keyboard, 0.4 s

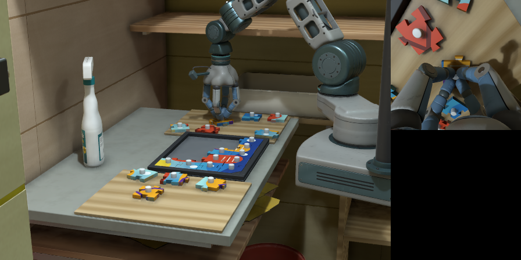R 73 571 1984, 0 100 0, 33 -1 94, 9, tips 0 -15 157, 15 0 158, 0 13 156, -15 0 157. Base. Camera 614, 0 30 95, 100 2 0

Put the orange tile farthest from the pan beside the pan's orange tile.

> z14 thumb 0 -4 0 index 4 0 0 middle 0 5 0 ring -4 0 0
